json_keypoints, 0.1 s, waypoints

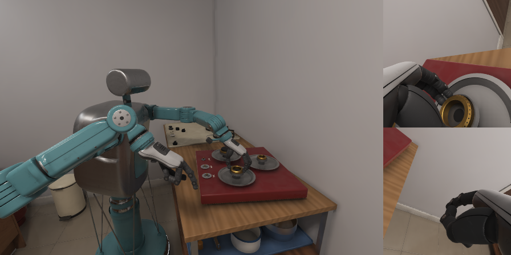R 403 -440 233, 0 0 -100, 99 -17 0, 0, tips 32 78 95, 29 110 121, 5 40 64. L 637 -123 110, 0 0 -100, -91 40 0, 52, tips 15 -11 125, 21 -79 126, 4 -78 125. Base. Camera 500 -856 529, -8 95 -29, 100 7 -5
{"right": {"points": [402.2, -440.1, 353.0, 392.7, -438.5, 232.9, 412.4, -441.9, 233.0], "thumb": [32.4, 77.8, 94.8], "index": [29.4, 110.4, 120.8], "middle": [5.3, 39.9, 64.0]}, "left": {"points": [637.3, -123.6, 229.9, 604.4, -108.9, 109.9, 670.4, -138.1, 109.9], "thumb": [15.1, -11.4, 124.5], "index": [21.2, -79.3, 125.7], "middle": [4.2, -77.6, 125.1]}, "base": [0.0, 0.0, 0.000]}

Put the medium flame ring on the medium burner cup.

{"right": {"points": [403.5, -439.3, 352.8, 393.5, -438.1, 232.8, 413.3, -441.4, 232.8], "thumb": [32.3, 77.8, 94.8], "index": [29.3, 110.3, 120.9], "middle": [5.3, 39.9, 63.9]}, "left": {"points": [637.3, -123.6, 229.8, 602.8, -108.2, 109.8, 671.7, -138.7, 109.7], "thumb": [15.1, -10.4, 124.5], "index": [21.2, -82.3, 125.7], "middle": [4.2, -80.6, 125.1]}, "base": [0.1, -0.1, 0.000]}
